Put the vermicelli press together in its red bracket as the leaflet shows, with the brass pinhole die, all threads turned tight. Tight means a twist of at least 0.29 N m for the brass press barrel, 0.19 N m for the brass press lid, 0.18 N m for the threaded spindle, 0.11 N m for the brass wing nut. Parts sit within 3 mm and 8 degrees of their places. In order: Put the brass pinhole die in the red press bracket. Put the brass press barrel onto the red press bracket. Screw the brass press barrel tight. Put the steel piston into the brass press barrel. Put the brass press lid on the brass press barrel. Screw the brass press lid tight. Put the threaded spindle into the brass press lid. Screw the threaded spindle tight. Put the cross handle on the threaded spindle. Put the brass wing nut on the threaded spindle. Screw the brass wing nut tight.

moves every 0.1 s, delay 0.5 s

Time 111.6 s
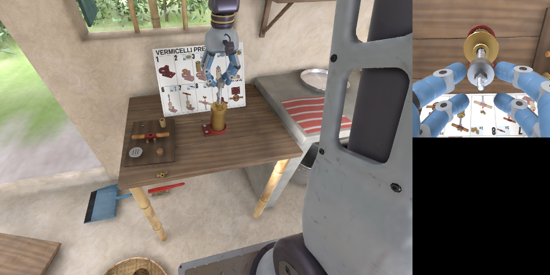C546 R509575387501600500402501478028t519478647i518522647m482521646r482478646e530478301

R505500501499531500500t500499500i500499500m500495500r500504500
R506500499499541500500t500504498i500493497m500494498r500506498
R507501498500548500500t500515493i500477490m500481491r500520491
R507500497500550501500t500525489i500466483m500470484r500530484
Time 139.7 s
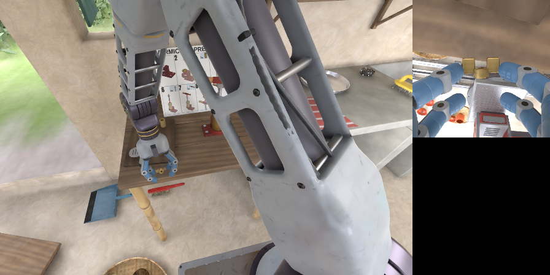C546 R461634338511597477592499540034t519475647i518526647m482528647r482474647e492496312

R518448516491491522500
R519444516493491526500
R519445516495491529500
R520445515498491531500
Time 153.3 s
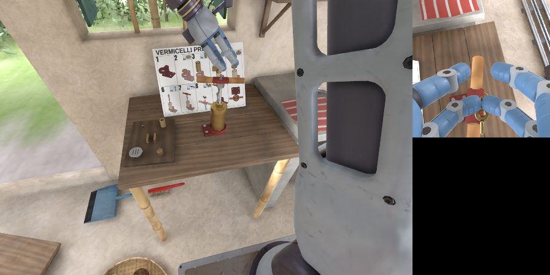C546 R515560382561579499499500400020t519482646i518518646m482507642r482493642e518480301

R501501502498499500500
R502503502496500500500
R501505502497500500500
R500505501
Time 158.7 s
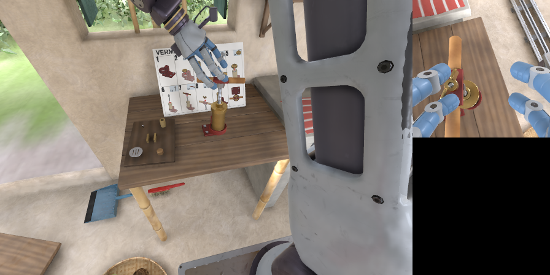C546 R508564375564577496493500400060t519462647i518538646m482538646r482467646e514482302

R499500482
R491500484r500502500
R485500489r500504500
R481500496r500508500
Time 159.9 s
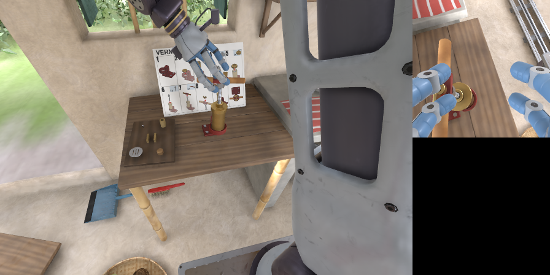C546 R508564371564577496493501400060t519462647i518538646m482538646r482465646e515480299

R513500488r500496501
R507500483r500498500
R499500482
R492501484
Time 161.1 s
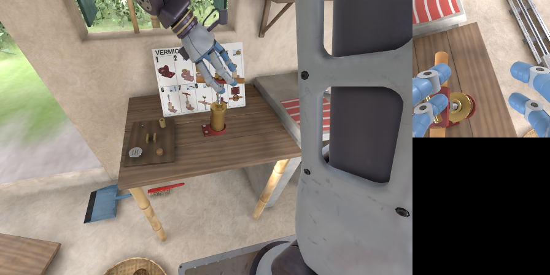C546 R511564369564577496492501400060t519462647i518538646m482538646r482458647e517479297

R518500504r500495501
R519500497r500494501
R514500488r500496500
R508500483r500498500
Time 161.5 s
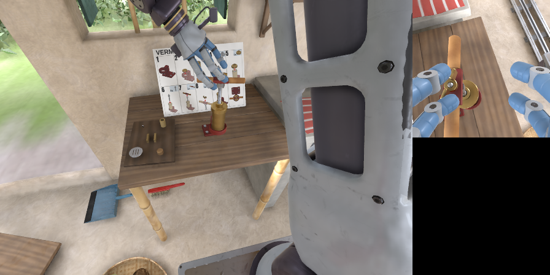C546 R508564375564577496493500400060t519462647i518538646m482538646r482467646e514482302

R500500482
R492501484r500502500
R486500489r500504500
R481500495r500507500
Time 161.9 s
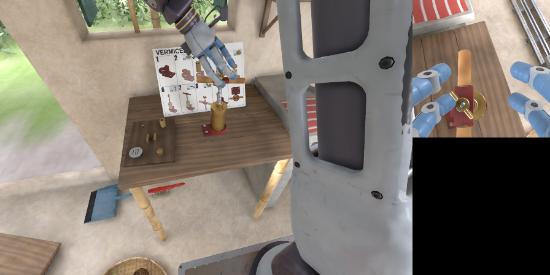C546 R514565377564577496493500400060t519462647i518538646m482538646r482462647e516481302

R481501503r500511500
R483502511r500509500
R492501516
R499500518
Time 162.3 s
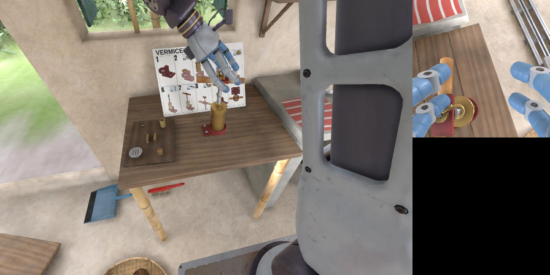C546 R515565370564577496493501400060t519462647i518538646m482538646r482455647e518478297

R508500516r500498500
R514500512r500497500
R518500504r500495500
R519500498r500494500
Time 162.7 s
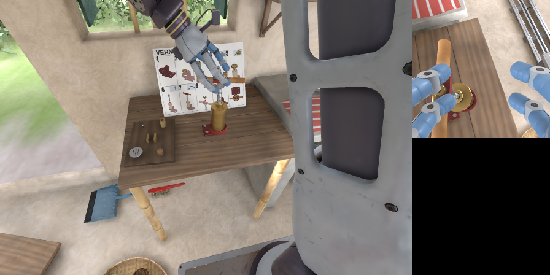C546 R508565371564577496493501400060t519462647i518538646m482538646r482464647e515480299

R514500492r500495500
R508500491
R504500494
Rr500502500
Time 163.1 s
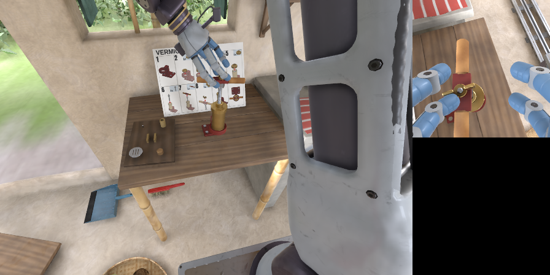C546 R510565377564577496493500400060t519462647i518538646m482538646r482468646e514482303

Rr500503500
Rr500504500
R500500499
R499500495r500505500
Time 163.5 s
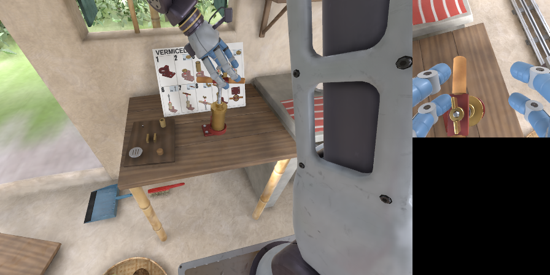C546 R516565375564577496493500400060t519462647i518538646m482538646r482459646e518480300

R498500491r500505500
R496500491r500506500
R495500492r500507500
R494500493r500509500
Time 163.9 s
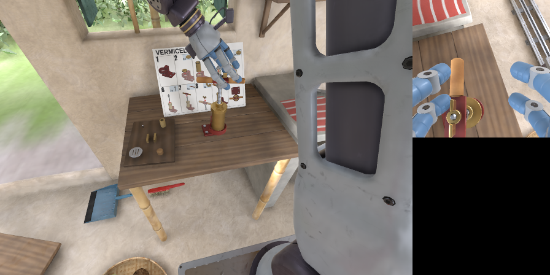C546 R516565375564577496493500400060t519462647i518538646m482538646r482459646e518480300

R492500494r500512499
R491500495r500515499
R491500496r500518498
R492500497r500520498
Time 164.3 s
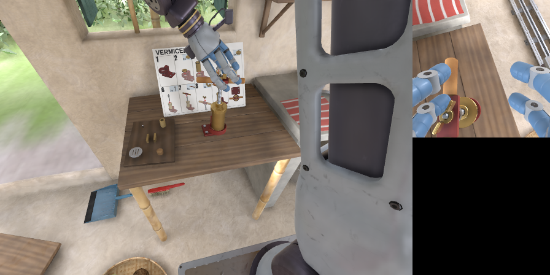C546 R516565372564577496493501400060t519462647i518538646m482538646r482457647e518479298

Rr500523497
Rr500525497
Rr500527496
R493500499r500529495
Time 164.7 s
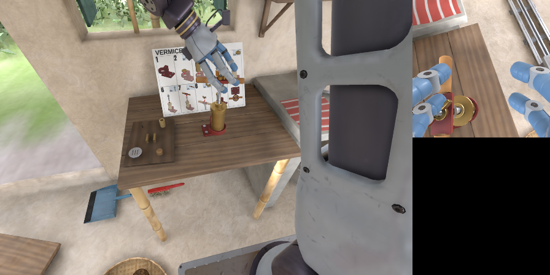C546 R514565370564576495491501400060t519462647i518538646m482538646r482452647e517479297

R497500504498494501500r500531494
R500498509497492502500r500531494
R498492507498493502500r500528494
R495485505r500523494
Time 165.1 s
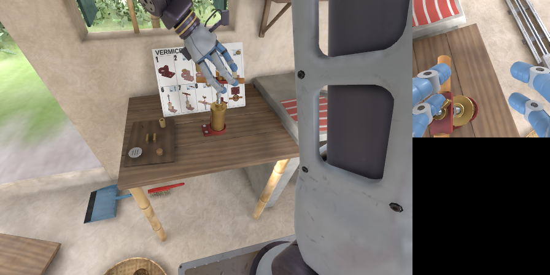C546 R514565370564576494490501401060t519462647i518538646m482538646r482451647e517479298

R488483514r500520494
R481488526r500512496
R480496535r500488503
R481502535r500481505
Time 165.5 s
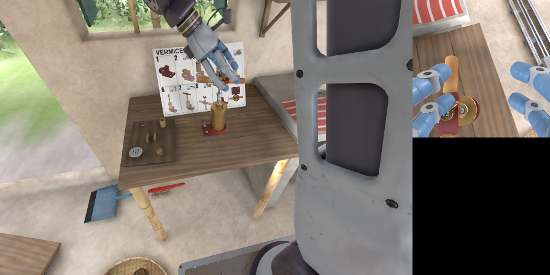C546 R515565373564577495494499400060t519462647i518538646m482538646r482464646e517479299

R486513526r500482504
R493519513r500489502
R498513505
hold
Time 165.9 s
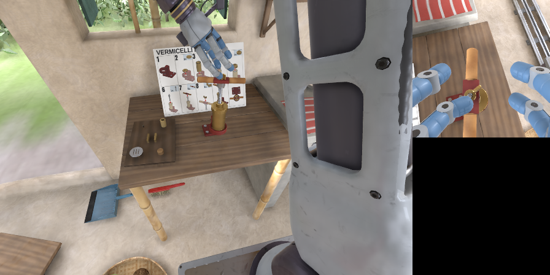C546 R510559381563577497496499400060t519462647i518538646m482538646r482483641e515481302

hold
R506500506501501500500
R511500511501503499500
R510501510501503499500
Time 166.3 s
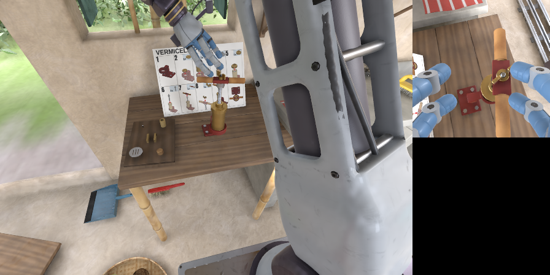C546 R505565391563577497497498400060t519462647i518538646m482538646r482463646e510488313

R507500505
R505500504
R504500506
R503500506
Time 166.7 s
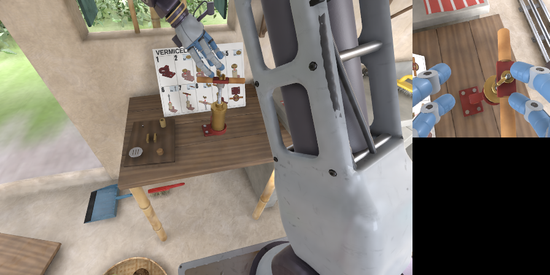C546 R507565393564577497495499400060t519462647i518538646m482538646r482462647e510489314

R504500504
R504500503m500494500
R503500502m500492500
Rm500490500
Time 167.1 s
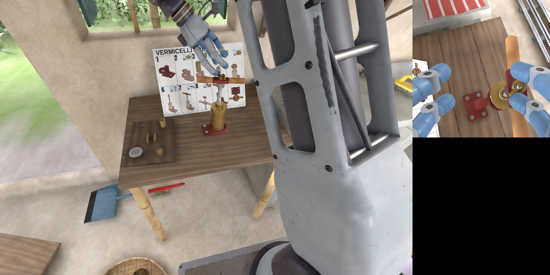C546 R509565395564577496493500400060t519462647i518538646m482540646r482462647e511490316

Rm500489500
Rm500487500
R504500502m500486500
R505500504m500485500
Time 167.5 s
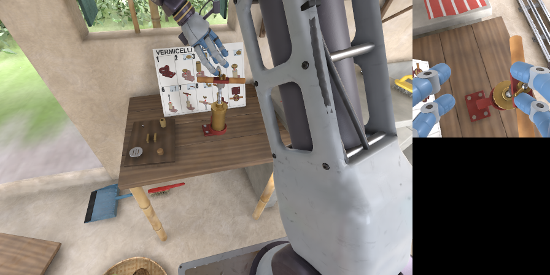C546 R510565396564577495493500400060t519462647i518538646m482545646r482462647e511491317

R506500505m500484500
R506500505m500481500
R506500504m500479499
Rm500477498
Rm500475498
Rm500473497
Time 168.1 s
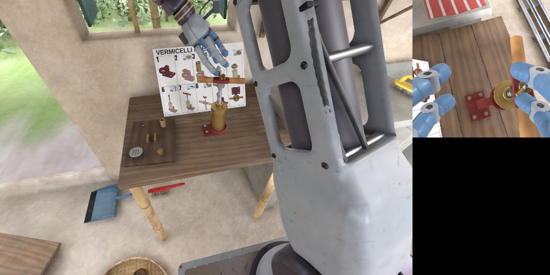C546 R510565397563577495492500400060t519462647i518538646m482546647r482462647e511491318

Rm500472497
R504500501t500497500i500504500m500474497r500496500
R499500496t500493500i500507500m500476497r500493500
R494499491t500490500i500510500m500480498r500490500
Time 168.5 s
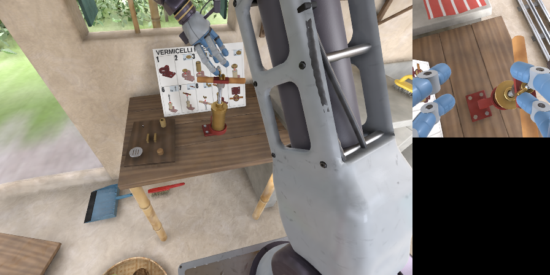C546 R510565398563577495492500400060t519462647i518538646m482547647r482462647e511492318

R495489492t500489500i500511500m500488499r500489500
R500478493t500489500i500512500m500502501r500488500
R504472482t500490500i500511500m500514503r500489500
R507471468m500523501
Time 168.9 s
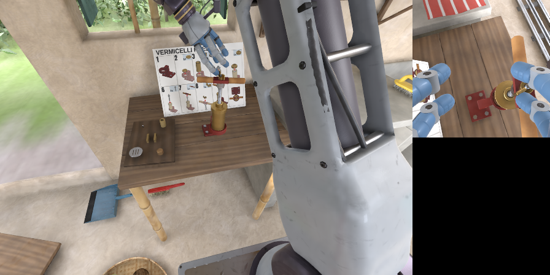C546 R510565397563577494492500400063t519461647i518539647m482545647r482461647e511492318

R511473456m500521500
R512478452m500515498
R510482458
R507487468
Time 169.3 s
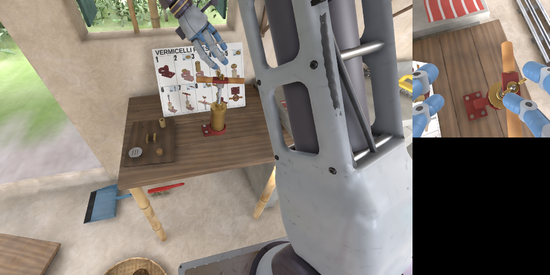C546 R509559393564577496493500400089t519447647i518552647m482533647r482448647e511489314

R504493482
R502498494
hold
hold
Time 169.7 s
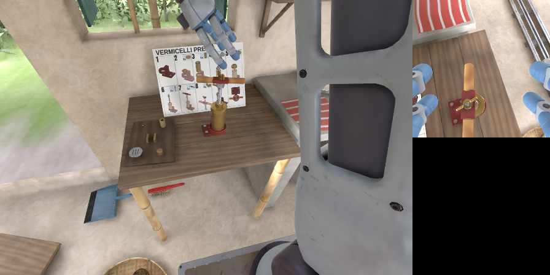C546 R513548374564577497494501400099t519443647i518557647m482556647r482442647e518479298

hold
hold
hold
hold
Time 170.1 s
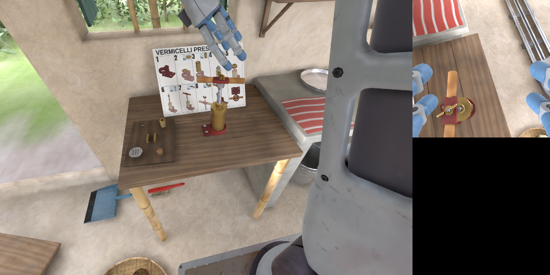C546 R515545368564577496494500400099t519442647i518557647m482558646r482442647e521475290

hold
hold
hold
hold
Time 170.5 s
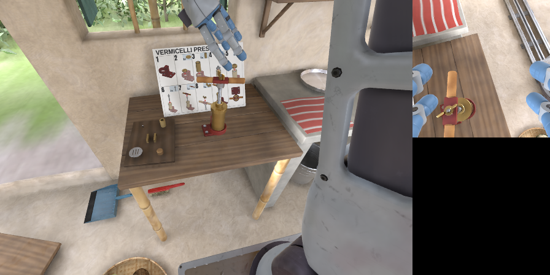C546 R515545368564577496494500400099t519442647i518557647m482558646r482442647e521475290

hold
hold
hold
hold
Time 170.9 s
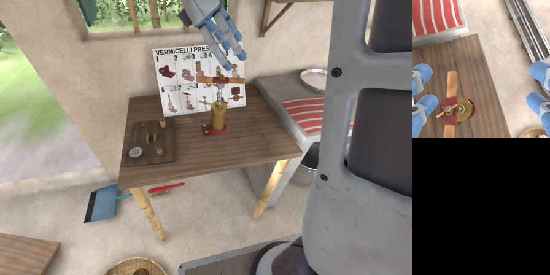C546 R515545368564577496494500400099t519442647i518557647m482558646r482442647e521475290

done
